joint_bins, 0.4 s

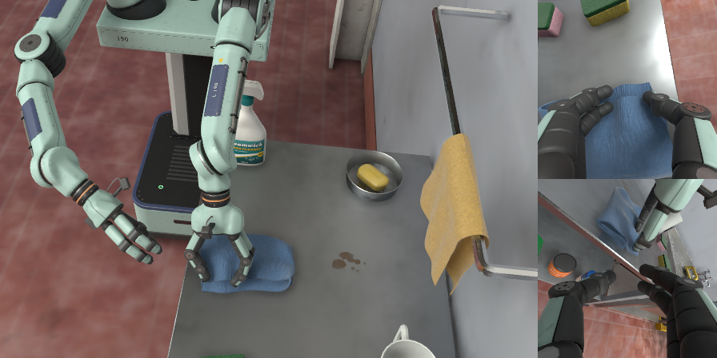R joints 22 98 78 47 -67 49 -38, 872 52 925, 37 80 -47, 71 9 70, 36, tips 0 -30 176, 15 29 178, -15 29 178. L joints -9 73 -20 47 -26 41 88, 912 218 913, 47 11 -88, -4 -99 -15, 49, tips 0 37 176, 15 -33 178, -15 -36 178. Torso joints 585. Camera 1562 323 2033, -64 -2 -77, -8 100 5

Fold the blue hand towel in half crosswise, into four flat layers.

128 128 128 128 128 128 128 61 128 128 128 128 128 128 128 128 128 122 132 117 126 124 129 139 59 128 124 128 128 133 128 128 132 128 128
